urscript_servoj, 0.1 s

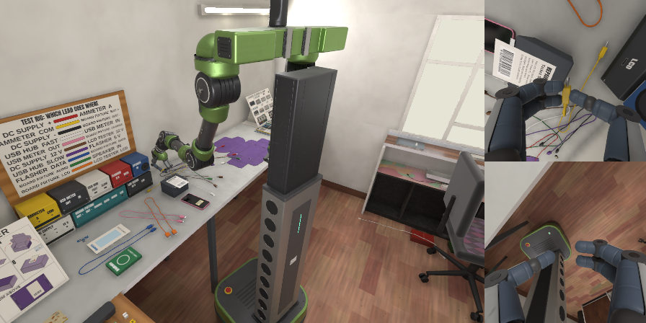R joints 46 -20 114 36 -108 74, 276 -345 924, -3 -3 -100, -38 -92 4, 27, tips 0 -22 129, 12 22 131, -12 22 131. L joints -4 20 71 -24 -61 -137, 636 222 926, -4 -3 -100, 84 55 -4, 6, tips 0 13 127, 12 -10 130, -12 -10 130. Torso joints 787. Base. Camera -624 749 1757, 64 -58 -50, -67 -74 2
servoj([0.8071, -0.3443, 1.9883, 0.6228, -1.8921, 1.2917]) # right
rq_move(201) # right
set_thumb([0.000, -0.022, 0.129]) # right
set_index([0.012, 0.022, 0.131]) # right
set_middle([-0.012, 0.022, 0.131]) # right
servoj([-0.0615, 0.3431, 1.2348, -0.4265, -1.0642, -2.3898]) # left
rq_move(242) # left
set_thumb([0.000, 0.013, 0.127]) # left
set_index([0.012, -0.010, 0.130]) # left
set_middle([-0.012, -0.010, 0.130]) # left
set_torso([0.787])
set_base([0.000, 0.000, 0.0000])

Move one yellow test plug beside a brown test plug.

set_index([0.012, 0.022, 0.130]) # right
servoj([-0.1492, 0.3755, 1.2436, -0.5522, -1.2615, -2.0610]) # left
rq_move(255) # left
set_thumb([0.000, 0.009, 0.126]) # left
set_index([0.012, -0.006, 0.128]) # left
set_middle([-0.012, -0.006, 0.128]) # left
